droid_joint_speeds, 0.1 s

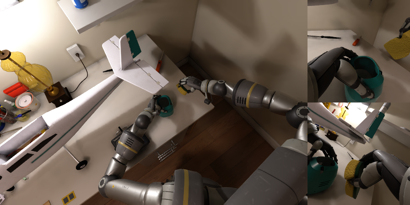R joints 119 3 -122 72 -143 -11 -105, 678 216 165, 3 50 -86, 37 80 48, 29, tips 13 18 104, 18 60 105, 3 60 105, -10 56 103, -23 56 92. L joints 11 55 0 114 -136 34 -106, 609 320 85, 40 -64 -66, -85 -53 0, 81, tips 13 15 101, 17 -89 104, 3 -92 104, -11 -87 102, -24 -85 87. Torso joints 175. Camera 235 238 974, 38 14 -91, 18 -98 -7

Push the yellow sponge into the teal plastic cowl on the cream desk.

[-0.52, 0.31, 0.91, 0.57, 0.37, 1.04, 0.19, 0.83, 0.000, 0.000, 0.000, 0.000, 0.000, 0.000, 0.000, 0.000, 0.000, -0.002, -0.009, -0.006, 0.000, 0.000, 0.000, -0.02, -0.05, -0.10, 0.08, -0.07, -0.03, -0.04, 0.03, 0.000, 0.000, 0.000, 0.000, 0.000, 0.000, 0.000, 0.000, 0.000, 0.000, 0.000, 0.000, 0.000, 0.000, 0.000, 0.001]
